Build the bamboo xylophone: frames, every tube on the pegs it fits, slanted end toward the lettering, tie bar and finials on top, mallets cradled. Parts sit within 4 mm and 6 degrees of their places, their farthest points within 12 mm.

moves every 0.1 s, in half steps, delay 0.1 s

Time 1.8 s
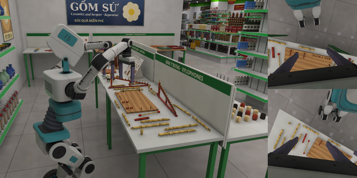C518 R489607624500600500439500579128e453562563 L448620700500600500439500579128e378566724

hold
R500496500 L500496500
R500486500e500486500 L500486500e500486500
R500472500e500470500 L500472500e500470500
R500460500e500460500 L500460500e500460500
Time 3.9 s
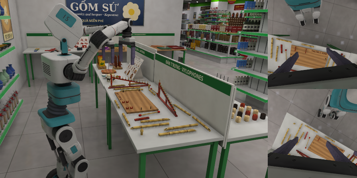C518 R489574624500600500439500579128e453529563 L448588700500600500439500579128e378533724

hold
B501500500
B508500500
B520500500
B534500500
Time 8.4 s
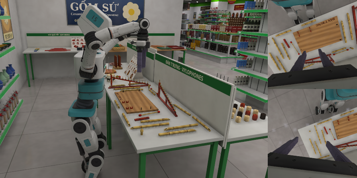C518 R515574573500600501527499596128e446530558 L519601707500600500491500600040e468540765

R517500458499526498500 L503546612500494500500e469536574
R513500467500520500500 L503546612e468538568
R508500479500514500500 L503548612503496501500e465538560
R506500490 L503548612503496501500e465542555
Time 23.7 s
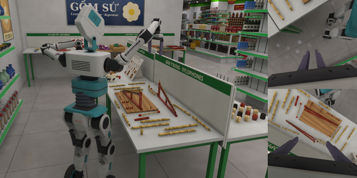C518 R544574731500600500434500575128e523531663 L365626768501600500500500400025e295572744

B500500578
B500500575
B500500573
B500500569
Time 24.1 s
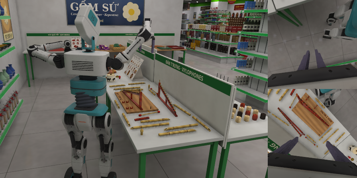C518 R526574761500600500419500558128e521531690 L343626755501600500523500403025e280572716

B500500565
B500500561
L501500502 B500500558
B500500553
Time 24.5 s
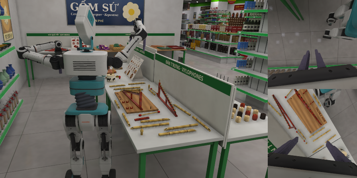C518 R505574781500600500409500541128e514531711 L327626741501600500541500409025e273572690

B500500548
R502500499 B500500542
B500500537
B500500532
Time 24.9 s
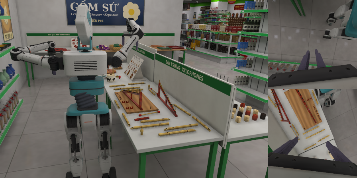C518 R489574793500600500404500529128e508531724 L318626729501600500553500415025e271572672

B500500526
B500500520
R502500499 L503500501 B500500514
B500500509
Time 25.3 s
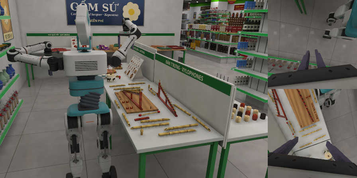C518 R481574798500600500403500522128e504531731 L314626723500600500558500419025e271572663

L501500502 B499500503
B492500500
R502500499 B480500500
B466500500
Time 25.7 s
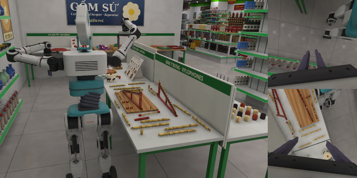C518 R481575796500600499402500522128e505531728 L315626720501600500559500419025e272572659

B455500500
B447500500
B442500500
B438500500
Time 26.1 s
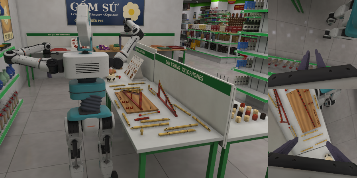C518 R488574774500600500402500522128e511531706 L322626698500600500559500419025e279572638

B437500500
B440500500
B445500500
B452500500
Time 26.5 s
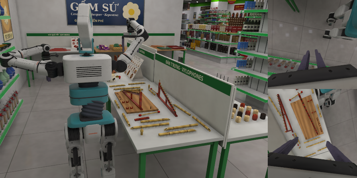C518 R496574748500600500402500522128e519531681 L330626672500600500559500419025e286572612

B461500500
B473500500
B485500500
hold
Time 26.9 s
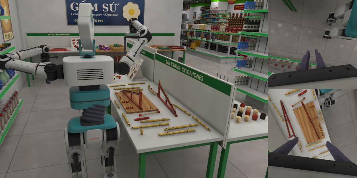C518 R500574735500600500402500522128e523531668 L334626660500600501559500419025e290572600

B501500496
B501500491
B500500485
B499500480
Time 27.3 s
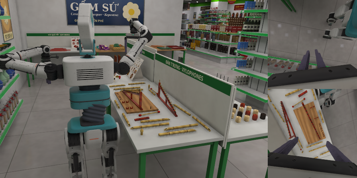C518 R503574734500600500403500524128e524531666 L335626663500600500557500418025e290572604

B500500475
B500500471
L501500502 B500500466
R502500499 B499500461
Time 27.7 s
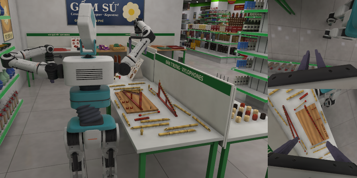C518 R514574727500600500406500533128e530531657 L340626671500600500549500413025e291572616

B499500456
R502500499 B500500452
L500500500500502500500 B500500447
B500500443
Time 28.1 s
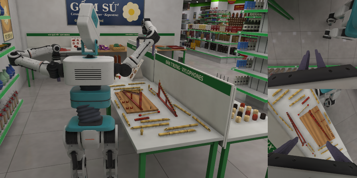C518 R531574712500600500411500546128e537531641 L351626683500600500535500406025e294572636

R502500499 B500500440
B500500437
B500500433
B500500430
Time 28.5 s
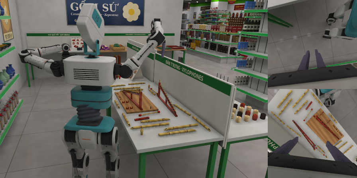C518 R551574690500600500422500563128e542531620 L368626696500600500516500401025e303572661

B500500427
R499500498 B500500424
L503500501 B500500422
B500500421
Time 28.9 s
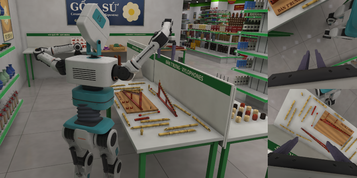C518 R567574659500600500439500579128e543531593 L391626707500600500493500400025e319572688

R502500499 L500500500 B500500419
B500500417
B500500416
B500500415
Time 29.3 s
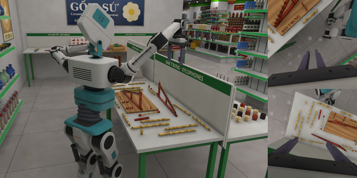C518 R577574622500600500460500592128e536531564 L418626713500600500468500405025e344572713

B500500415
B500500415
B500500415
B500500415
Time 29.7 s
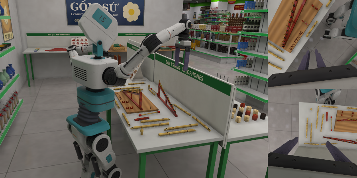C518 R577574583500600500486499599128e522531537 L447626712500600500445500417025e376572731

B500500416
B500500417
B500500419
B500500421
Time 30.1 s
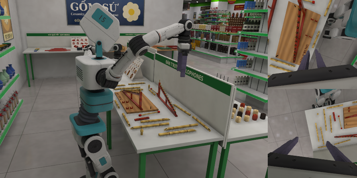C518 R567574546500600501511499599128e502531515 L474626703500600500425500433025e410572740

B500500423
B500500425
B500500427
B500500430
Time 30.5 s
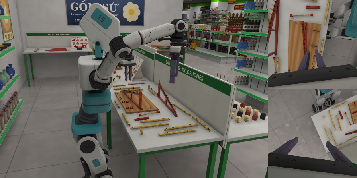C518 R550574515500600501534499594128e480531501 L496626690500600500412500452025e442572740

B500500433
B500500437
R501500502 B500500441
B500500444
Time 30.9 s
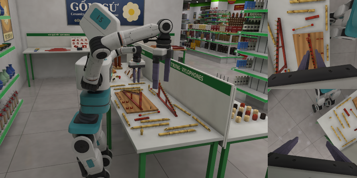C518 R530574493500600501552499586128e459531493 L511626675500600500404500470025e468572735

B500500448
B500500453
L498500501 B500500457
B500500461
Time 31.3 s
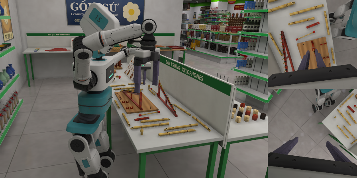C518 R513574479500600501564500577128e442531489 L521626662500600500401500485025e487572728

R501500502 B500500466
B500500471
B500500476
B500500481
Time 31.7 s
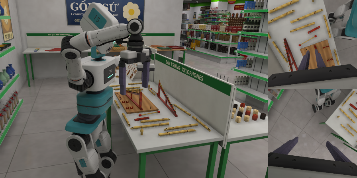C518 R501574472500600500571500571128e432531488 L526626653500600500400500494025e498572722

B500500486
R501500502 L499500503500498500500 B500500492
B500500497
hold
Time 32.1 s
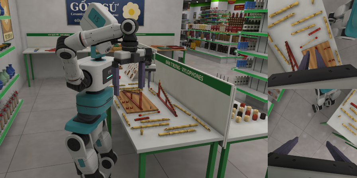C518 R497574470500600500573500569128e428531488 L527626651500600500400500496025e501572720

hold
hold
L511506503500498500516
L528514509
L551528516500496500500
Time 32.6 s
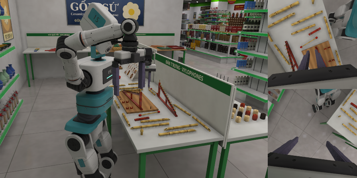C518 R497574471500600500572500569128e428531489 L529627651500600500400500495025e501573720

L573540522500494500500
L590548526500492500500
L599552530502492499500
L603556533501492497500
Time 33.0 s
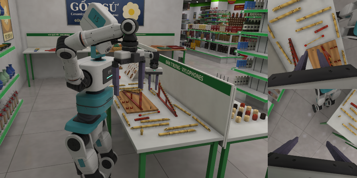C518 R497574471500600500573500569128e428531488 L546636656499600500400499490041e505575718

L604556532501490497500e530502476
L603554530501490497500
L602554528501492497500
L591556528501494497500
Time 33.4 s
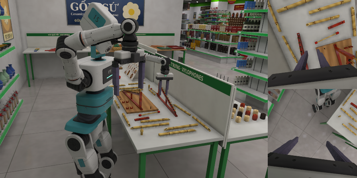C518 R497574471500600500573500569128e428531488 L568648663499600500401499484041e513577711

L576554523501494497500
L550544515
L525532506501498497500
L510516501
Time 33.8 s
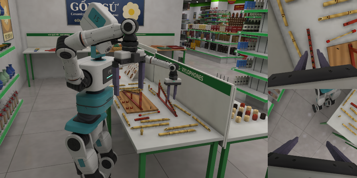C518 R497574471500600500573500569128e428531488 L582659667499600500402499480041e519580705

hold
L499500498499500498500
hold
L500500500
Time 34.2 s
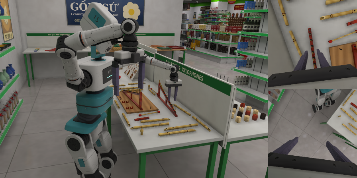C518 R497574471500600500573500569128e428531488 L582660667500600500402500480041e518580705

L502502499
L502514499
L502530499500498500500
L502544499e507508491
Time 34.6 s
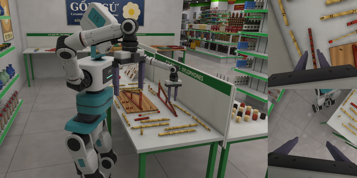C518 R497574471500600500573500569128e428531488 L582662667500600500402500480041e519582704

L502554499
L500556500
L500554500
L500544500
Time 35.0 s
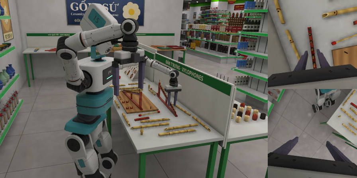C518 R497574471500600500573500569128e429531489 L582674667500600500402500479041e521585702

L500530500
L500514500
L500504500
hold
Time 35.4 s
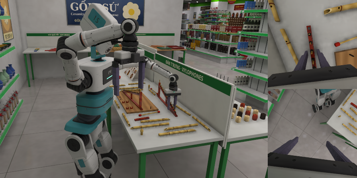C518 R497574471500600500573500569128e429531489 L583679667500600500402500479041e521587702

L500500500500500500460
hold
hold
hold
hold
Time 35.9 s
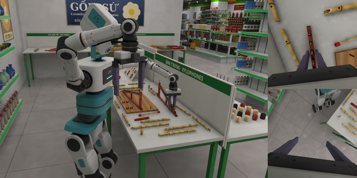C518 R497574471500600500573500569128e429531489 L583679667500600500402500479014e521587702

hold
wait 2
L500484500
L500464500
L500436500
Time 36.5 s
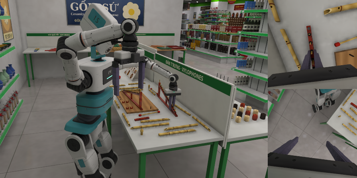C518 R497574471500600500573500569128e429531489 L583677667500600500402500479013e520586703

L498412501e492466510
L496400500501502502500e492458507
L491398501501504502500
L477402504501508502500
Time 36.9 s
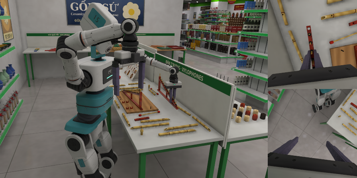C518 R497574471500600500572500569128e429531489 L582658667500600499402500480013e518578706

L462404506501514502500
L446414511501522502500
L435426512501528502500
L431442513501530502500
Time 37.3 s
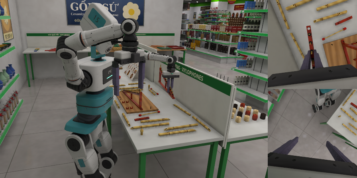C518 R497574471500600500573500569128e429531489 L573638668500600499400500493013e510574713

L429452514501530502500
L430464515501530502500e457500534
L433472516501532502500
L436478517501532502500
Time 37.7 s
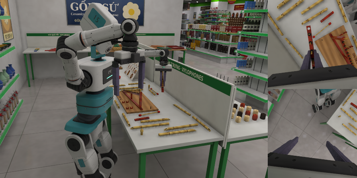C518 R497574471500600500572500569128e428531488 L558628672501600499401501516013e500575721

L438482518503530501500
L439486519503530501500
L441488518501532502500
L444492519501530502500
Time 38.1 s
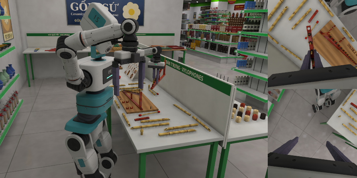C518 R497574471500600500573500569128e428531488 L544625676501600499408501539013e491580727

L449492520503530501500
L449494520503530501500
L452496521501530502500
L453500523501530502500
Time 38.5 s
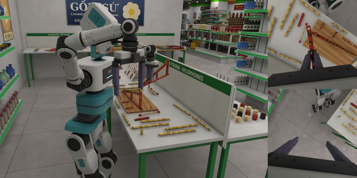C518 R497574471500600500573500569128e428531488 L532624680500600500420500560013e483585731

L456500524502530499500
L459502524502530499500
L460502523500530500500e459516510
Re501498502 L463504524503530501500e454506508
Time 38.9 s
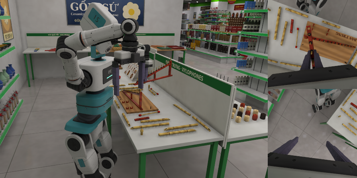C518 R497574471500600500573500569128e428531488 L523624685500600499437501577013e474590734

L467504526503530501500e452500509
L470506527502530499500e451508508
L470506527502530499500e450506506
L471508526502530499500
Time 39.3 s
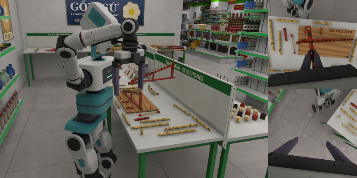C518 R497574471500600500573500569128e428531489 L516625691500600500457500590013e463591735

L474508527502530499500
L478508529502528499500e450506502
L479508531502528499500e451496499
L480510530502530499500e450492497
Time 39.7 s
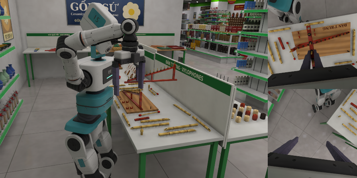C518 R497574471500600500573500569128e428531489 L510627697500600500479500598013e452592735

L483510531501530497500e450494494
L486510531501530497500e448488494
L487512533502530499500e452486493
L491512533502530499500e457480493
